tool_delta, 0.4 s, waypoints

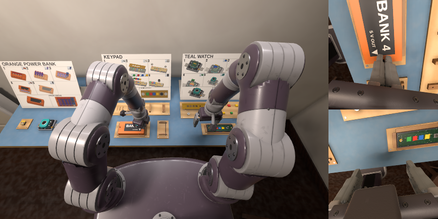R 210 657 340, 0 100 0, 100 0 6, 94. L -125 751 370, 0 100 1, 29 -1 96, 5. Base. Camera 800, 0 84 54, 100 0 0

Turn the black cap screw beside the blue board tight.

R500499500500499500500 L500500500499500607495 B500500500
